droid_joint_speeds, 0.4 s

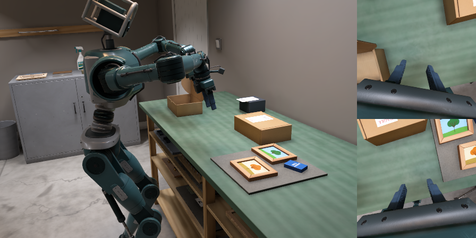R joints 105 46 -99 116 87 -82 58, 451 -167 191, 25 0 -97, 19 -98 5, 50. L joints 109 47 -103 116 89 -80 57, 449 170 191, 24 -1 -97, -21 -98 -5, 50. Torso joints 410. Base. Camera 210 -1471 560, 7 95 -30, 99 -9 -5

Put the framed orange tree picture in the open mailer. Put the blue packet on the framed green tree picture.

[0.00, 0.00, 0.00, 0.00, 0.00, 0.00, 0.00, 0.54, 0.00, 0.00, 0.00, 0.00, 0.00, 0.00, 0.00, 0.54, 0.000, 0.022, -0.104, -0.103]
